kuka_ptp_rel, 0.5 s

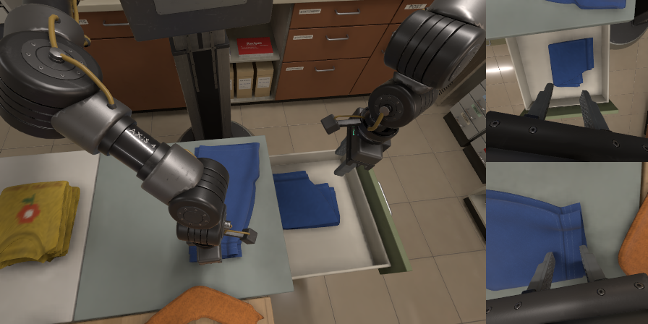R joints 93 1 -127 63 -57 18 -105, 613 -101 887, 0 0 -100, 99 -14 0, 42. L joints 105 32 -110 100 -72 13 40, 536 225 1023, -2 -8 -100, -88 47 -3, 44. Torso joints 795. Base. Camera 730 -73 1523, -44 14 -89, 26 97 3

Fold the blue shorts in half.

R: PTP_REL {A1 -1.71, A2 -0.59, A3 -0.70, A4 -1.77, A5 0.92, A6 -0.31, A7 -0.54}
